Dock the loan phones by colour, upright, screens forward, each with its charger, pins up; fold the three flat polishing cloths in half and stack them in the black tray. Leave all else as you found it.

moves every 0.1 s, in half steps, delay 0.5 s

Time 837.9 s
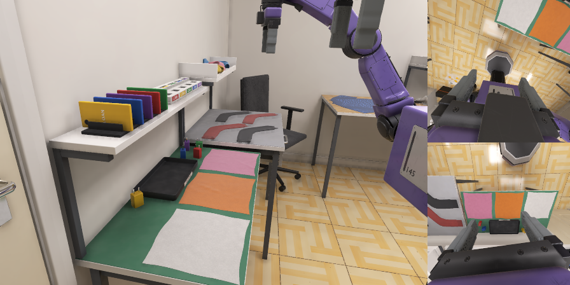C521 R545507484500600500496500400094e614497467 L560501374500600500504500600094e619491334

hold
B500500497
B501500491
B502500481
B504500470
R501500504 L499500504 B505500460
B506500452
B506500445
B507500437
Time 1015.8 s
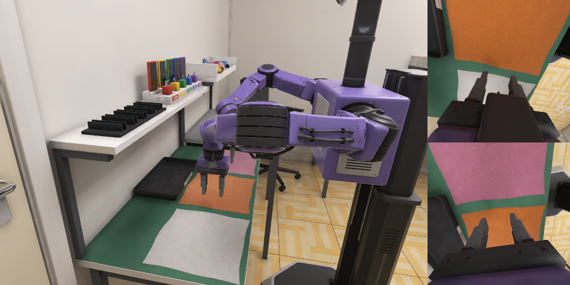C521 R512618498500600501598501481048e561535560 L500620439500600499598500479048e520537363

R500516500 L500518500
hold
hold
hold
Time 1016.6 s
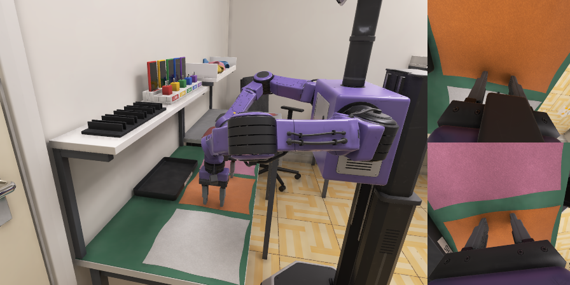C521 R513632495500600500598500479048e557542558 L500632443500600500598500479048e518543368

R500502500
R500504500 L500504498
R500506500 L500506498500498498500
R500508500 L500508498
R500508500 L500508500
R502508500 L500508500
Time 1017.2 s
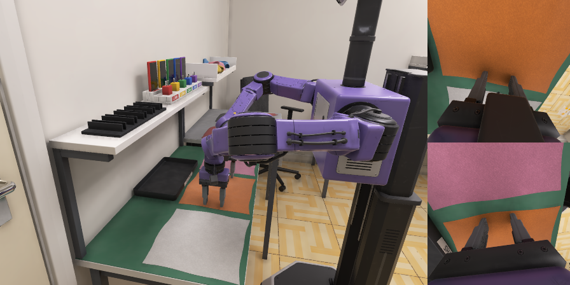C521 R513632495500600500598500479048e557543558 L500632443500600500598500479048e518543368

R502508500 L500508500
hold
L500510500
R502510500
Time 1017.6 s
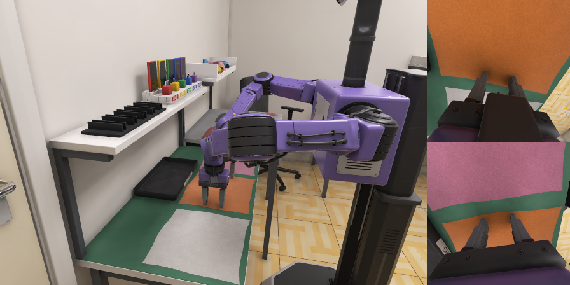C521 R513633495500600500598500479048e557543558 L500633443501600500598499480048e518543368

hold
hold
R502510500500500500494 L500510500500500500493
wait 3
R498510502500500500493 L500510500500500498494
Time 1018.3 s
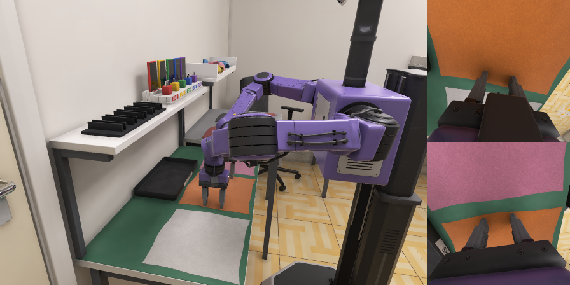C521 R513633495500600500598500479048e557543558 L500633443500600500598500480048e518544369

hold
hold
hold
R498510502500500500492 L500510500500500500490
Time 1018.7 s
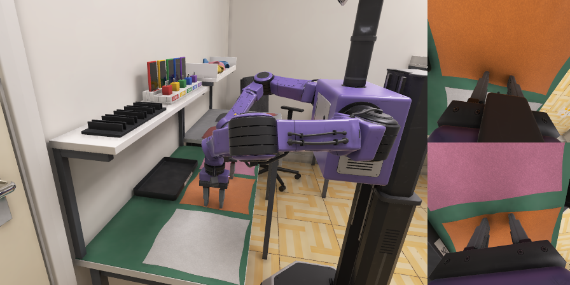C521 R513633495500600500598500479043e557543557 L501633443500600500598500480042e518543369

L500510500500500498490
hold
L498510500500500498503
hold
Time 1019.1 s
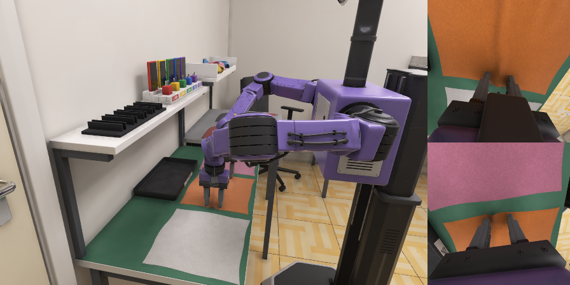C521 R513633495500600500598500479038e557543557 L501633443500600500598500480037e518544369

hold
hold
R496510501500500500492 L498510500500500500493
hold
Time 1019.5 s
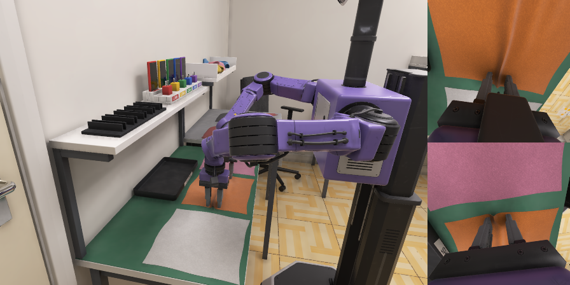C521 R513633495500600500598500479031e557543557 L501633443500600500598500480028e518543369

hold
hold
hold
hold
R498502500 L498502500
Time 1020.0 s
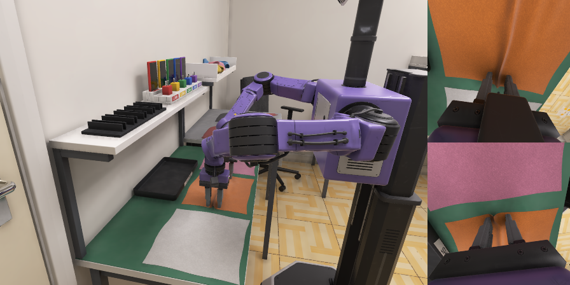C521 R513633495500600500598500479025e557543557 L501633443500600500598500480025e518543369

hold
R498502502500500500503
L498502500500500500503
hold
R500502500500500500497 L498504500500500500497
R500506500 L500506500
R500506500500500500492 L500506500500500500492
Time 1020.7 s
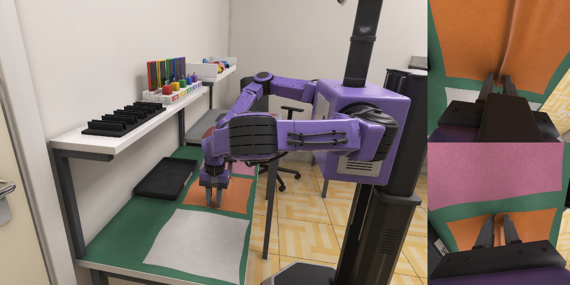C521 R513633495500600500598500479024e557543557 L501633443500600500598500480024e518543369

hold
L500508500
hold
R498508500500500500494 L500508500500500500494
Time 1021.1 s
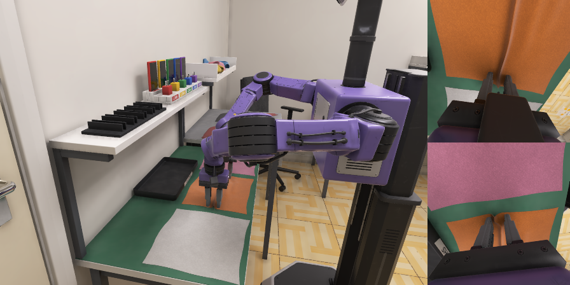C521 R513633495500600500598500479024e557543557 L500633443500600500598500480024e518543369

hold
R498508500500500500494 L500508500500500500494
R498508502500500500494 L498508500500500498494
R500508502
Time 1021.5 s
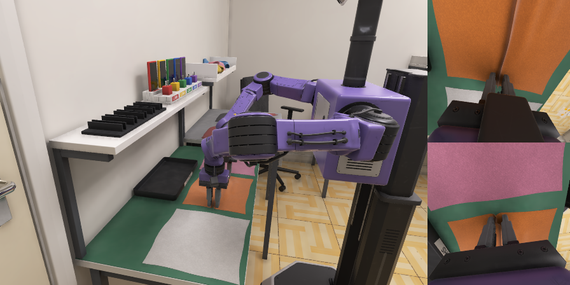C521 R513633495500600500598500479017e557543557 L500633443500600500598500480016e518543369

hold
L500508500500500500500
hold
hold
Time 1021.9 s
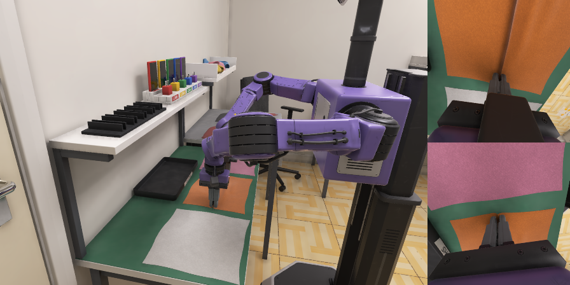C521 R513633495500600501598500479007e557543557 L501633443500600500598500480004e518543369

hold
hold
hold
hold
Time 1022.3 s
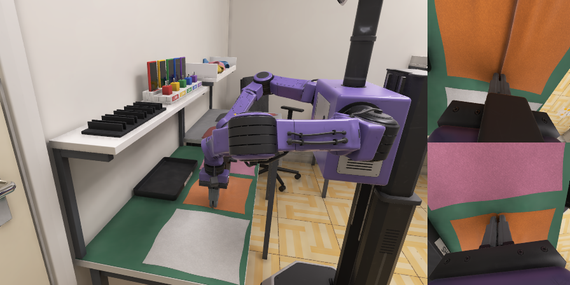C521 R513633495500600501598501479007e557543557 L500633443500600500598500480003e518543369

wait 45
R500502502 L500502500
R500496502498500498500 L500494500
R498486502 L500486500
R500478500 L500476500500502500495
R500470500500500500495 L500470500
R500466500 L500466500
R500466500 L500466500
R498462502500500502500 L500462500e503488493
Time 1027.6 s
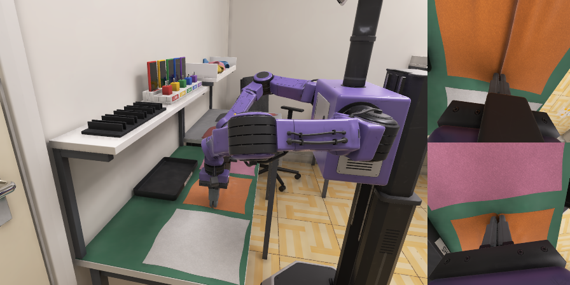C521 R513633495500600501598500479004e557543557 L500633443500600500598500480002e518543369

R498458502499500504500 L500458500501500504500
R498452502500500508500 L500452500502500509500
R498446502502500513500 L498446500502500513500
R498442500503500515500 L498440502503502515500
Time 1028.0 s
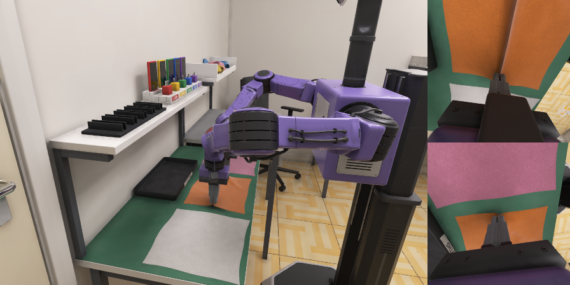C521 R513629495500600500598500479002e558541558 L501629443500600500598500479002e518540368

R498438500505500517500 L496438501503500517500
R498438500505500517500 L496438501503500517500
R498436502505500517500 L498438500503500517500e515470483
R498438502505500517500 L498438500503500517500e515474483
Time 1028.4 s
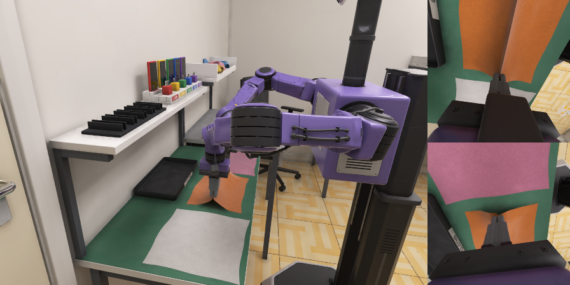C521 R513622496498600500598502479002e559537559 L500622443498600501598502479002e519537366

R498440502503500517500 L498440500503500517500
R498446500503500515500 L496444501503500517500
R498458500502500511500 L498456502502500513500
R498470500502500509500 L498470500502500509500
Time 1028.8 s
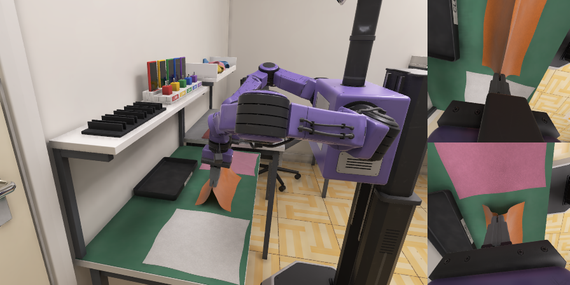C521 R512612496489599502597511479002e563532561 L500612443489599503597512479002e521531363

L500484500501500504500
hold
R500498500
hold
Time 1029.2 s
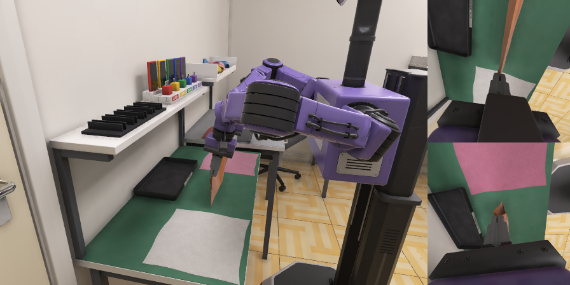C521 R512602496479598504596521480002e566527563 L499602443479598505595521479002e524526361

hold
hold
hold
hold
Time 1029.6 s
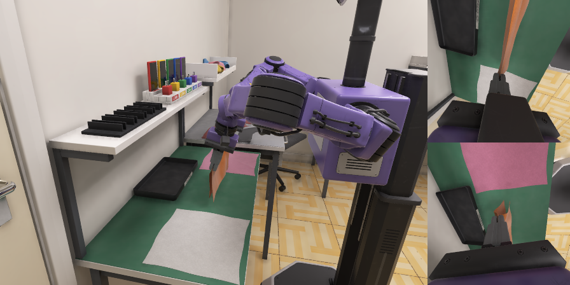C521 R511598496476597505595525480002e567525563 L499598443475597506595525479002e525524360

hold
hold
hold
hold
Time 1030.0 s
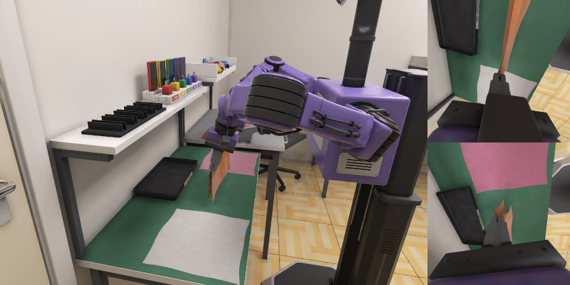C521 R512598496476597505595525480002e568525563 L499598443475597505595525479002e525524360

hold
hold
hold
hold
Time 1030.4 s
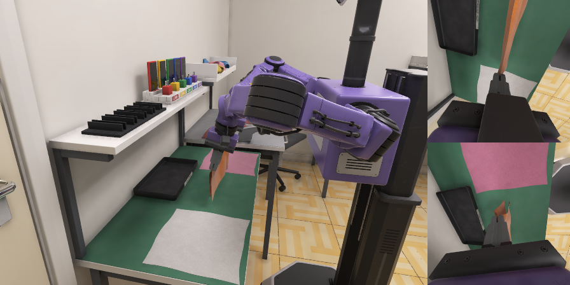C521 R511598496476597505595525480002e568525563 L499598443475597505595525479002e525524360

hold
hold
hold
hold
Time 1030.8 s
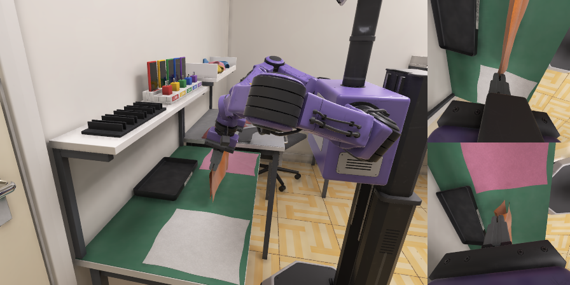C521 R511598496476597505595525480002e568525563 L499598443475597505595525479002e525524360

R495500503501500504500 L493498503501500504500
R488498508502500509500 L489498506502500509500
R479498514503500517500 L479498512503500517500
R468496520504500523500 L470498519504500523500
R456496526506500532500 L458496527506500532500e491506515
R449496533509502536500 L449494533509500538500
R442494536510502543500 L444494536510500543500
R440492538510500545500 L442494536510500545500
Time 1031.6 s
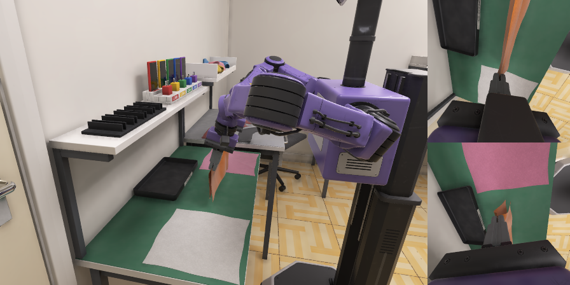C521 R511598496474596505594527480002e568525563 L498598444474596506594527480002e525524360

R440492538510500545500 L442492538510500545500
R440492538510500543500 L440492538510500545500e485512534
R440494536509500540500e502524511 L440492536510500543500e486518532
R437494531509500538500e498536510 L437496531509500538500e484522530
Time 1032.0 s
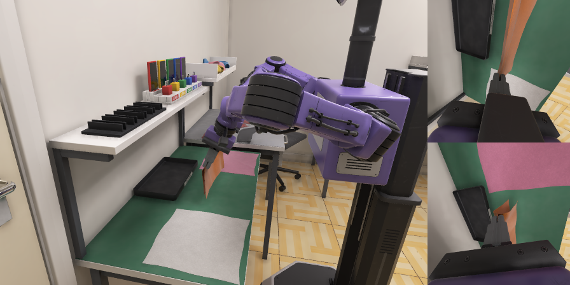C521 R504597500459591508589542481002e570526564 L492597448459591509589542481002e524524363

R436498527508500532500e494546509 L434498526508500532500e485524526
R432500524507500528500e489550506 L432500524505500527500e487524524
R429502521504500523500e486552501 L429502521504500523500
R427506519503500519500e482552497 L427506519505500519500
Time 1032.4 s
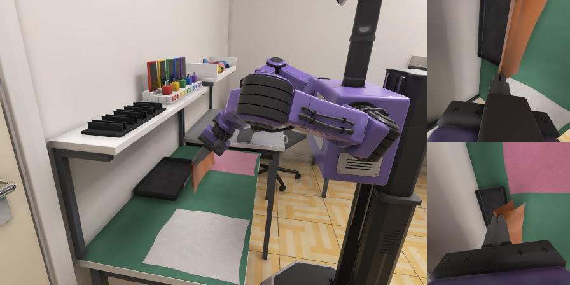C521 R494596506438578513576563483002e571527566 L483596454438577513576563484002e522525368

R428506517503500515500e481550494 L428506517503500515500
R430508517504500513500e481548492 L430508513504500513500
R432508516502500511500e481540490 L432508514502500511500
R434510514502500511500 L435510512502502509500
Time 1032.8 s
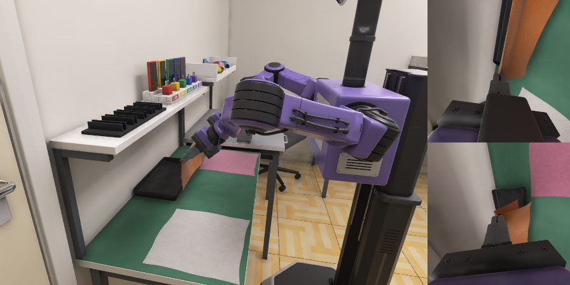C521 R484596511425564516562577487002e570534568 L472596459424563516562577487002e519529372

R436510514e479530484 L437510512503502507500
R439512513501500506500e479536482 L437512512501500506500e499516508
R439510513501500506500e479534482 L439512513501500506500e497516516
R441512513501500506500 L441510513501500506500e495518528
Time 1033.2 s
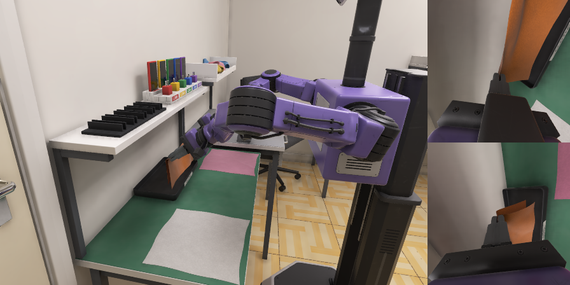C521 R472596514419556518555583488002e567542567 L460596462419555517554583488002e517532376

R447510512 L447510510e495518526
R455510510501500504500 L455508510501500504500
R466506506 L466506506
R477504504 L477504504
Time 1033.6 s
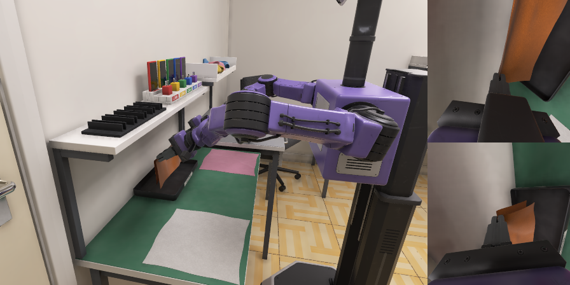C521 R461598517416552518551586489002e564547564 L449598464416552518551586489002e516536380

R487502502500500502500
R496500501 L496500501500500502500
hold
hold
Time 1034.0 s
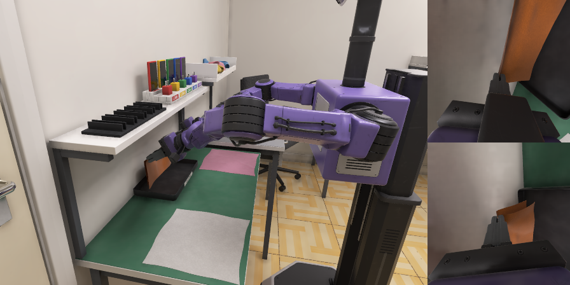C521 R451600519415549518548587490002e560551561 L440600466415549518548587489002e515539385

hold
hold
hold
hold
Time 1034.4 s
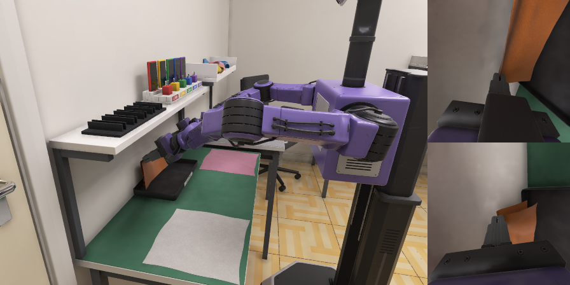C521 R448601519414548518547588490002e559552560 L437601466415549519548587490002e515540386

hold
hold
hold
R498502502 L498502500
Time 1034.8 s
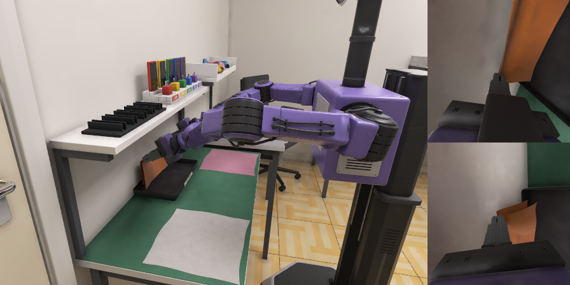C521 R449601519414548518547588490002e559552560 L437601466414548518547588490002e515540386

R496504501e502512500 L496504501
R491508502e497516495 L491508502
R487512502e495520493 L487512502
R483512503e494518491 L483512503
R481510503 L481512503
R481508505 L481508505
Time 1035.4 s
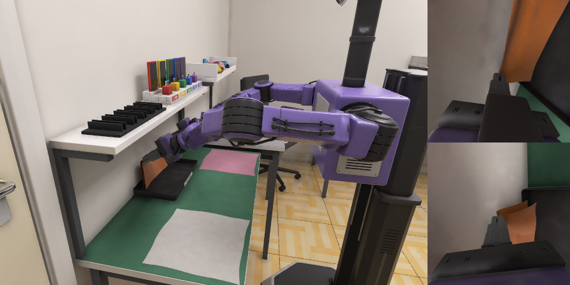C521 R448601519414548518547588490002e559552560 L437601466414548518547588490002e515540386

R485508505 L485508503
R491508502 L492508500
R500510500 L502510498500500498500
R509514496500500498500 L511512496
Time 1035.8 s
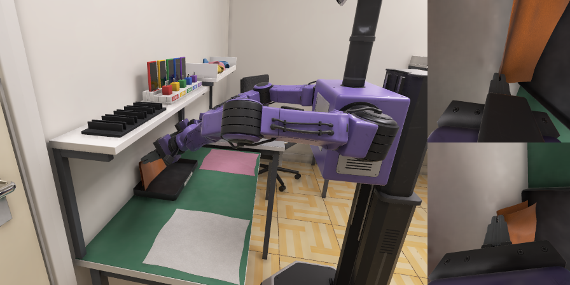C521 R447602520414548519547588490002e558555559 L435602467414548518547588489002e515541388

R517516495 L517516495
R523520494499500496500 L523520496500500498500
R525522495499500496500 L525522495499500496500
R527524495499500494500 L527524495497500493500
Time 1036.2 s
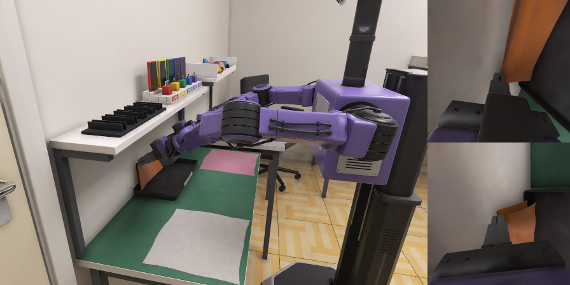C521 R444604520414548518547588490002e557556557 L432604468414548518547588489002e515542390

R529526495500500492500 L530526493498498491500e500508492
R529528495498500489500 L530528493498498489500
R530528493498500489500 L532528494498500487500
R530528493498500489500 L530526493498500487500
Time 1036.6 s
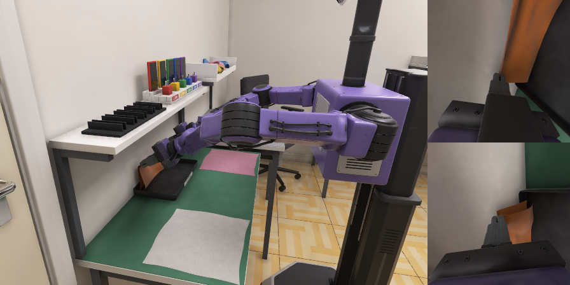C521 R446606520415549518548587490002e558557558 L435606467415549519548587490002e515543389

R532528492498500487500 L530528493498500487500
R532528494497500485500 L530528493496500487500
R532528494495500483500 L532530494497500485500
R532530494495500481500 L532530492495500483500
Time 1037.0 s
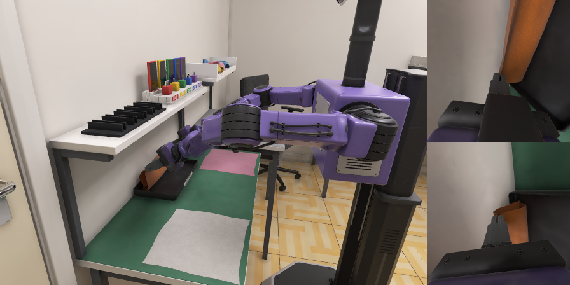C521 R451611519417553518552585489002e559558559 L440611466417553518552585489002e515544388

R532530492495500481500 L532530492496500479500
R532530492496500479500 L532530492494500477500
R532530492496500479500 L534530492494500477500
R532528494494500477500 L534528494494500477500e501502494
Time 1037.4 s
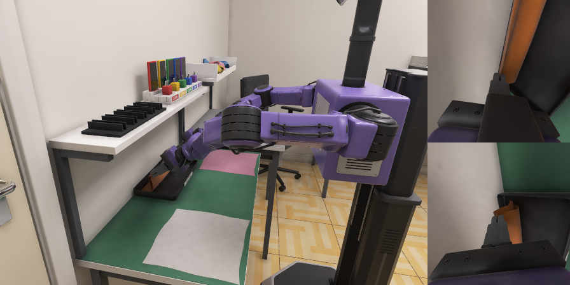C521 R456615517421559517558581488002e560558560 L444615465421559517558581488002e515544386

R532526494494500477500 L532526494494500477500
R532522494495500475500 L530522493495500475500
R530520493495500475500 L528520493495500475500
R528518493495500475500 L525516495494500477500
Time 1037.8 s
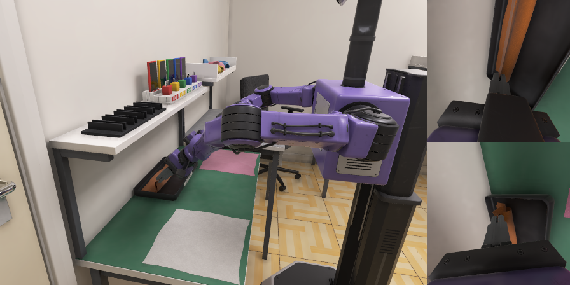C521 R461620516428567516566574486002e561558561 L450620464428568515566574486002e515543386

R523514494496500477500 L523514494496500479500
R519510495497500481500 L519508495497500483500
R513506496496500487500 L513506496498500487500
L508502500498500491500
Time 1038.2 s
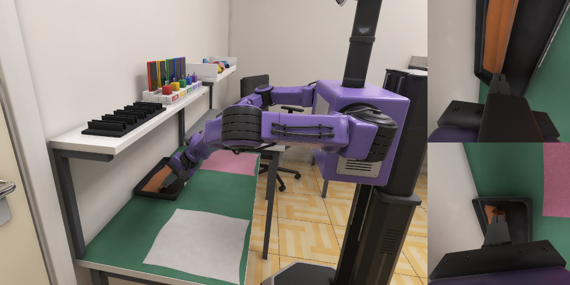C521 R466625515437577513575564484002e561558561 L455625463438577513575564484002e515543386

R504500501499500496500
L502500500
hold
hold
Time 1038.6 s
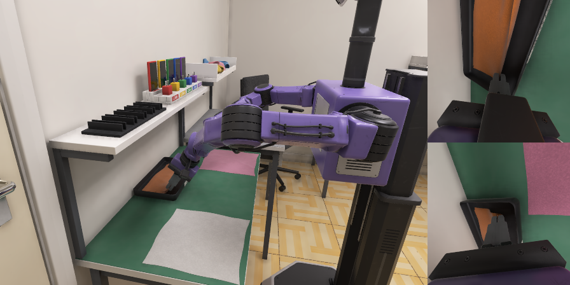C521 R470627514448585511583553483002e560557560 L459627462448585511583553482002e515543386

R500500498500500500510 L500500500500500500510
R500500500500500500506 L500500500500500500506
R500498500500500500506 L500498500500500500506
R502496500 L502496498
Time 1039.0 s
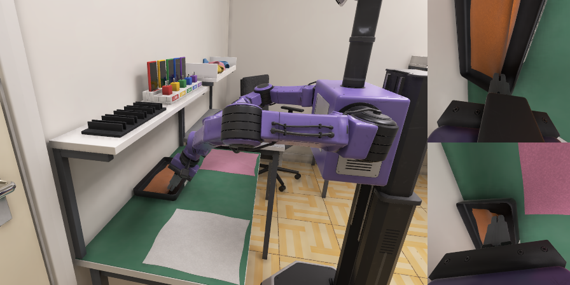C521 R471628514451587510585550482002e560556560 L460628462451587510585550482002e515543386

R504492499 L504492499
R507486497 L507486497
R511478498 L511478498
R513472496 L513472496
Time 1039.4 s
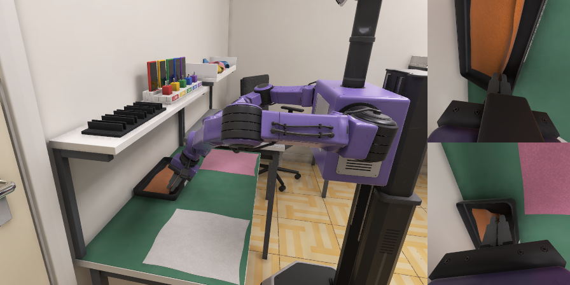C521 R471628514451587510585550482009e560556560 L460628462451587510585550482008e515543386

R517468497 L517468497e503482484
R519462495 L519462495e504480480
R523458496500500500503 L521458496500500500503
R521462496 L519462495
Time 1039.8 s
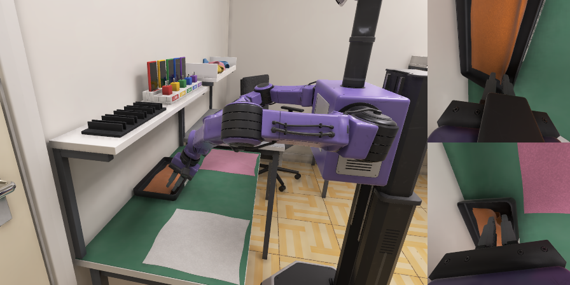C521 R472626514451587510585550482016e560556561 L461626461451587510585550482015e515542386

R517470497 L517470497
R509484498 L511482498
R502492498
hold
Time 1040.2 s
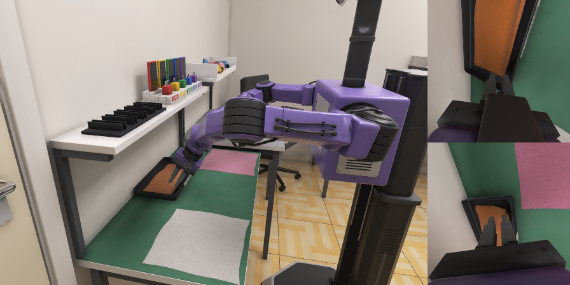C521 R475621514451587511585550482016e562553562 L463621461451587510585550482017e515539383

hold
hold
hold
R509500508500500498500 L508500510500500498500
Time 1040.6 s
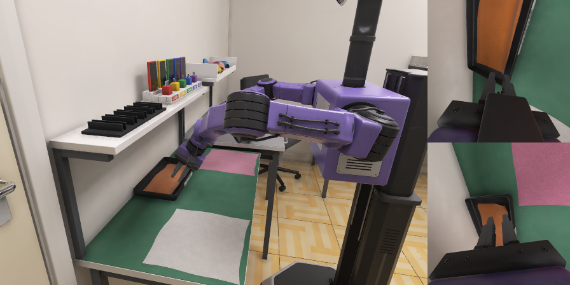C521 R477616513451587510585550482019e563550564 L466616460451587510585550482018e516535381

R519502520499500496505 L518502522499500494505
R537502542498500489500 L535502541498500489500
R552504561497502485508 L550504558497500485505e497504550
R566504573495500481500 L563504575495500481500e498506563
R572506581496500479505 L572506583496500479505e500510573
R576506583494500477500 L575506587496500479500e504512578
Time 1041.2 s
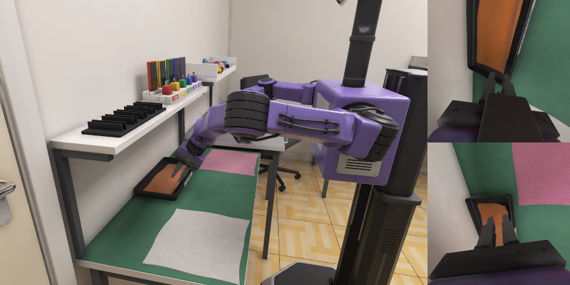C521 R478616513451587510585550482019e563550564 L466616460451587510585550482018e516535381

R577506586494500477505 L577506588496500477504
R577506586494500477500 L575504587496500477500
R577506586496500477504 L576504585496500477505
R577504586496500477500 L576504585496500477500e519520583
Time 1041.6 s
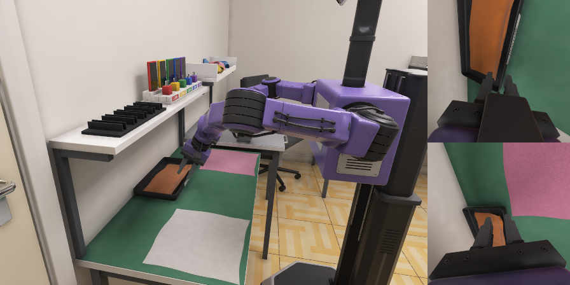C521 R485617521458590509588543481028e571549570 L473617469458590509588543481028e516535389

R577504586496500477505 L576504585496500479505e523526582
R578506584494502477500 L576504585496500479500
R576506581494502477503 L576506583496500479503
R571512574496500477500 L571510576496500479500
